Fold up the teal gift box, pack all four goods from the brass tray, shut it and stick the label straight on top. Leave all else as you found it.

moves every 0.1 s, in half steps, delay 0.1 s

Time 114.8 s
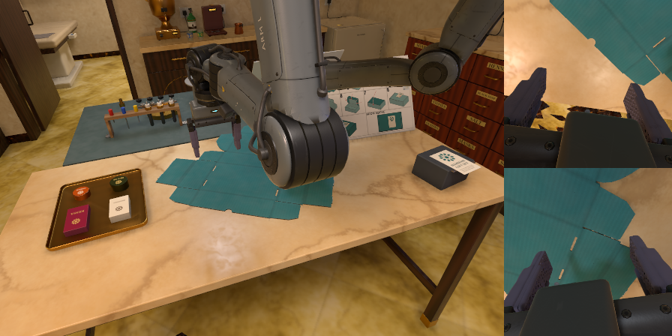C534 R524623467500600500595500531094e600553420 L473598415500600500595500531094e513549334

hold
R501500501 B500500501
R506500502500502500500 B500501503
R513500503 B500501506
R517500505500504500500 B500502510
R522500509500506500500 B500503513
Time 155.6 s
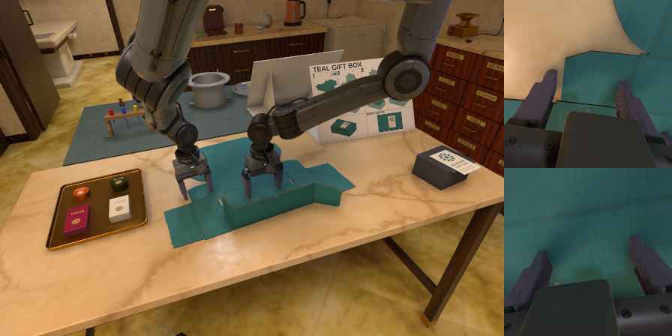C534 R502649436500600500592500540093e583556422 L450649435505600502591494540071e458536374

R505520497 L527504508
L523500507
L519496506
L519488506
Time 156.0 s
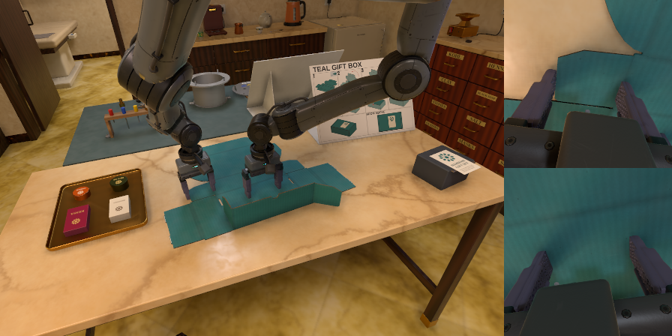C534 R502649436500600500592500540093e583556422 L452649436504600502591495540073e459536374

L519482506
L522472506
L526464507
L532462509e485496487
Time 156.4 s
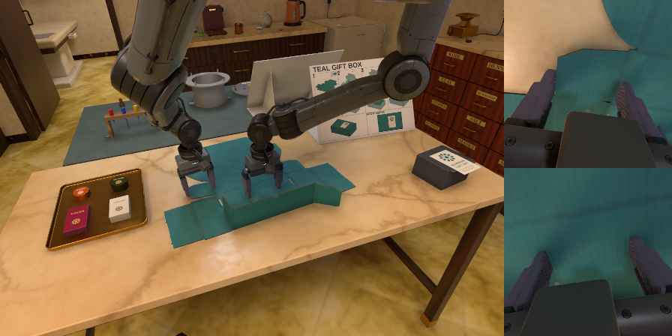C534 R502649436500600500592500540093e583556422 L452645436505600502592495540073e456536371

L532464509502502494500
R508518499 L514480502504502490500
L493502493505502488500
R510518501 L481526491506500487500
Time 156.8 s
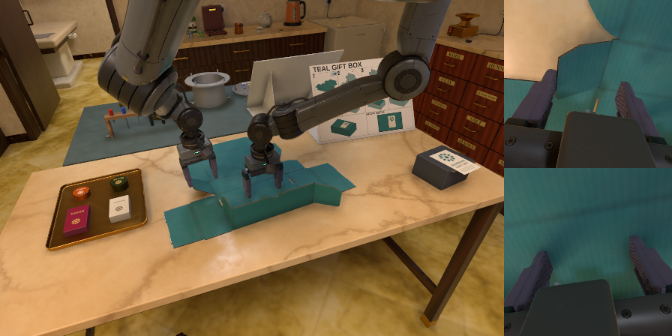C534 R502649436500600500592500540093e583556422 L455638438507600503591493540071e453535368

L480542490506500487500
L485544492505500488500
L494536498504500490500
R508518499 L510518504504500493500
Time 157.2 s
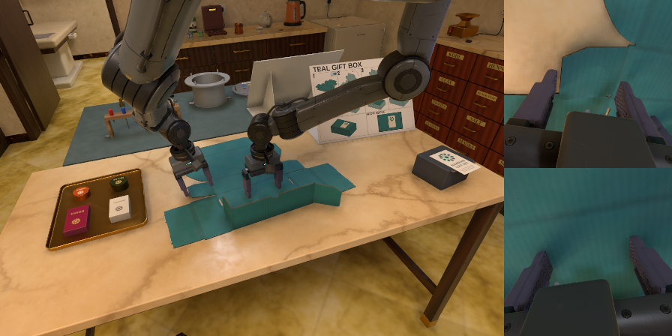C534 R502649436500600500592500540093e583556422 L451646436516599507590483539070e455535371

L522500509502500494500
R507520498 L523484507506500487500
L519468506510500477500
L523458507511502472500
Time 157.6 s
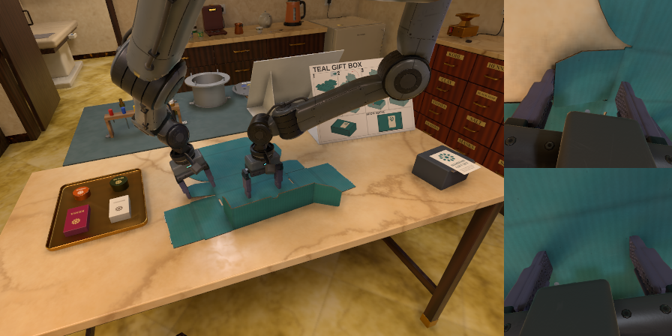C534 R502649436500600500592500540093e583556422 L453646437522597510589476539071e456535373

L525454508511502475500
R508518499 L527458508507500483500
L532466509
L536474513
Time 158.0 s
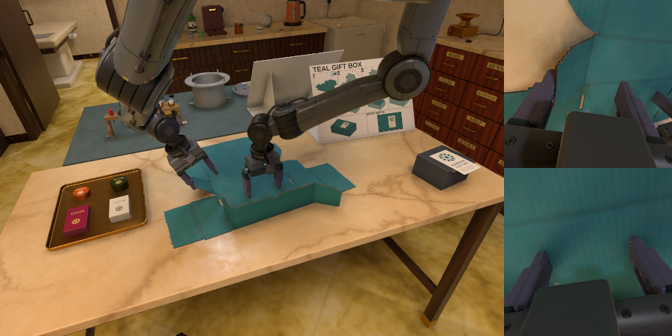C534 R502649436500600500592500540093e583556422 L458637439538591516584459536070e452534368

L538482515
L538488515
L539494516
L542502516
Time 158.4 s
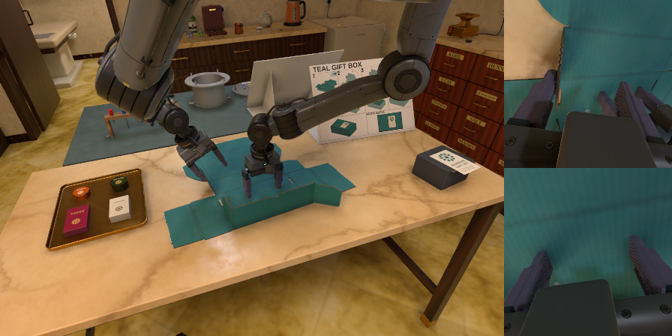C534 R502649436500600500592500540093e583556422 L466632442539591517583458536070e453536366

L546506517
L546514517
L541522515
L535530512
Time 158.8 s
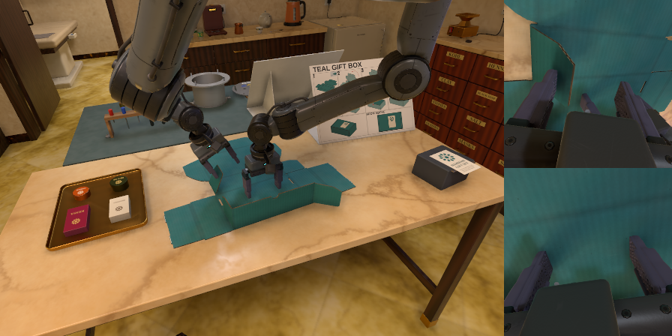C534 R502649436500600500592500540093e583556422 L475633446539591516583458536070e457538369

L529534510
L520532507
L513530503
L506522502
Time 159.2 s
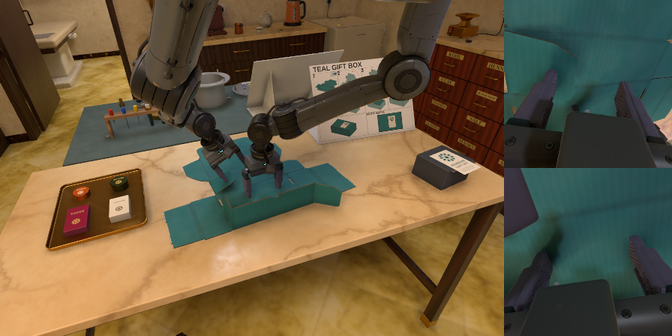C534 R502649436500600500592500540093e583556422 L481640448539591516583458536070e463538374

L503512500
L500496500
L497482497
L487468494
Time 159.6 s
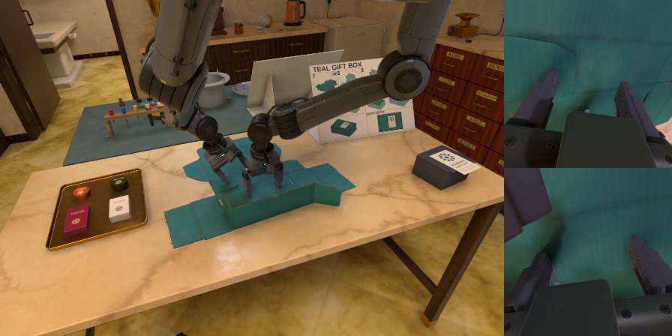C534 R502649436500600500592500540093e583556422 L482642449539591516583458536070e465538376

L480464490
L472468486
L468474485
L464480484
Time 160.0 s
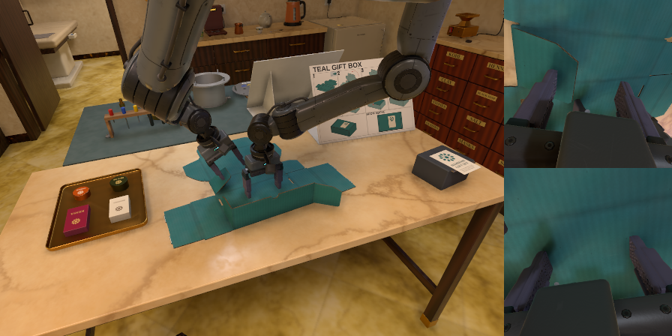C534 R502649436500600500592500540093e583556422 L477635447539591517583458536070e459538370

L461486484
L464494484e477488493
L468500485
L481502491
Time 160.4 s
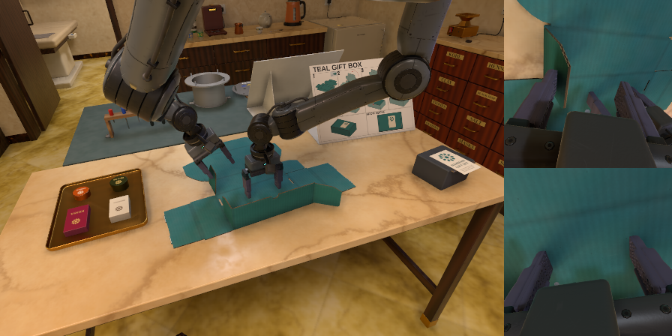C534 R502649436500600500592500540093e583556422 L469632443539591517583458536070e454537367

hold
L500500500
hold
hold
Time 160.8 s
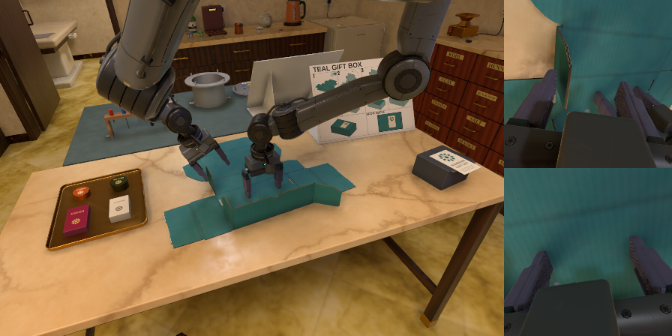C534 R502649436500600500592500540093e583556422 L466632442539591517583458536070e453536367

L508490470
R510518501 L509480439
L489488410496500507500
L467496401493500517500
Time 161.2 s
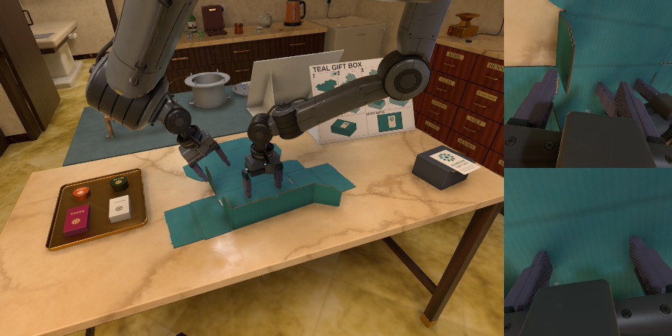C534 R502649436500600500592500540093e583556422 L467630436539591516583458536070e451538357

L440514402489500528500
L420530410486500531500
L414538419486500531500
L419546423488500529500
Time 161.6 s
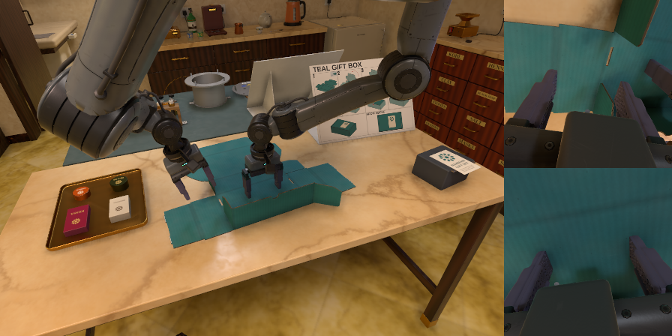C534 R502649436500600500592500540093e583556422 L455632415521597509589477539070e446537340

L443562441491500519500
L467572462496500510500
L486558482
L498536493
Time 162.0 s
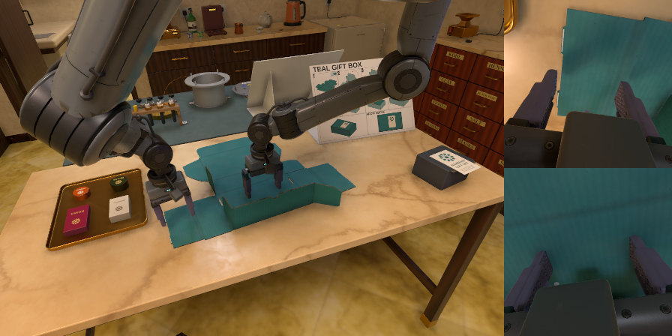C534 R502649436500600500592500540093e583556422 L441645401506600502592493540070e446537336

L510516504
R508518499 L522506506501500499500
R507520498 L530506508
R504520496 L535504512502502494500
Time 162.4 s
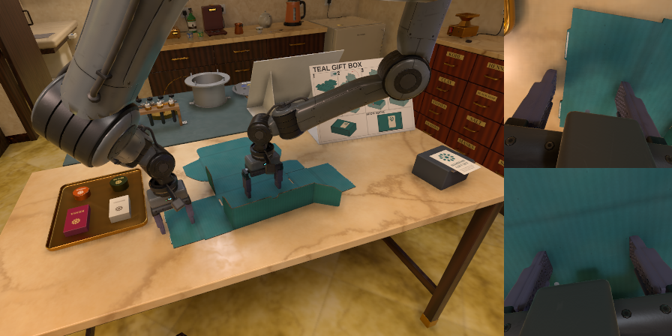C534 R502649436500600500592500540093e583556422 L441649401504600502592495540071e447538337

L526502510
L520498507
L520490507e493496502
L520480507
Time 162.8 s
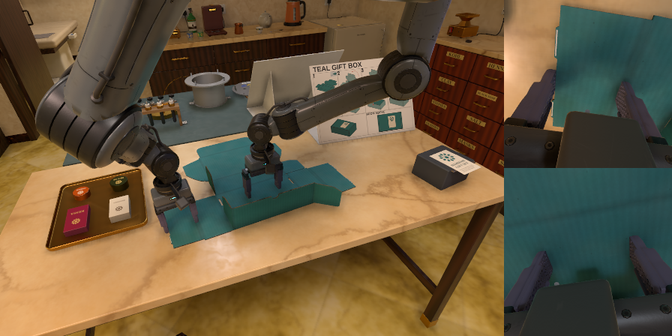C534 R502649436500600500592500540093e583556422 L443649402504600502592495539073e448539337

L523470507
L529462510502500494500
L535458512
L539460513
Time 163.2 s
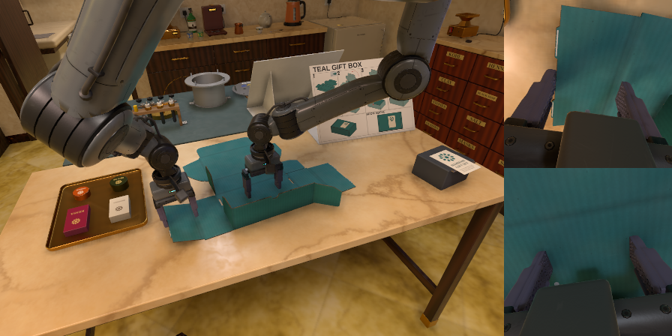C534 R502649436500600500592500540093e583556422 L444643402505600502592495540073e445537335

R505520497 L543464514
L542470513
R508520499e498500509 L517484505504502493500
R510518501 L490500494502502491500
